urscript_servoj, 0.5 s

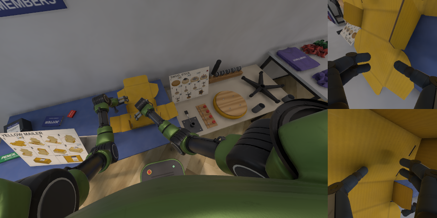R joints -32 20 67 -20 -76 -80, 548 85 32, 2 43 -90, -50 79 36, 64, tips 0 -39 144, 12 42 145, -12 42 144. L joints 8 18 74 10 -70 -90, 669 181 105, 39 -71 -59, 15 68 -72, 42, tips 0 30 129, 12 -29 130, -12 -29 130. Torso joints 695. Base. Camera 96 -13 903, 48 -10 -87, -20 -98 0
servoj([-0.5549, 0.3447, 1.1693, -0.3444, -1.3185, -1.3954]) # right
rq_move(126) # right
set_thumb([0.000, -0.039, 0.144]) # right
set_index([0.012, 0.042, 0.145]) # right
set_middle([-0.012, 0.042, 0.144]) # right
servoj([0.1429, 0.3201, 1.2877, 0.1733, -1.2279, -1.5689]) # left
rq_move(170) # left
set_thumb([0.000, 0.030, 0.129]) # left
set_index([0.012, -0.029, 0.130]) # left
set_middle([-0.012, -0.029, 0.130]) # left
set_torso([0.695])
set_base([0.000, 0.000, 0.0000])

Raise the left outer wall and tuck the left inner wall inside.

servoj([-0.5444, 0.3467, 1.1291, -0.2938, -1.2911, -1.3997]) # right
rq_move(117) # right
set_thumb([0.000, -0.043, 0.145]) # right
set_middle([-0.012, 0.042, 0.145]) # right
servoj([0.0815, 0.3528, 1.2047, 0.2035, -1.1513, -1.4680]) # left
rq_move(169) # left
set_thumb([0.000, 0.031, 0.129]) # left
set_index([0.012, -0.029, 0.131]) # left
set_middle([-0.012, -0.029, 0.131]) # left
set_base([0.000, 0.000, -0.0003])
